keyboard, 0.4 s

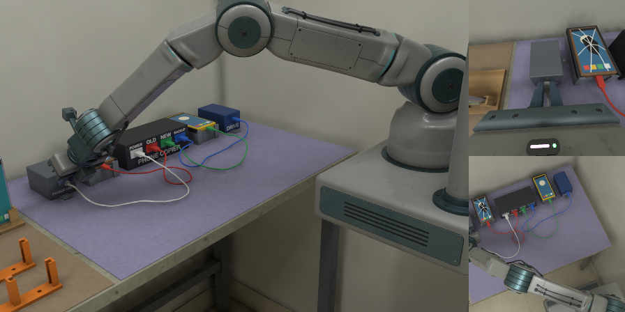R -395 483 1047, -54 69 49, 68 0 74, 12. Camera 537, -1 38 92, 100 2 0

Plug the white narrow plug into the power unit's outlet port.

> a11 r1 w11 x12
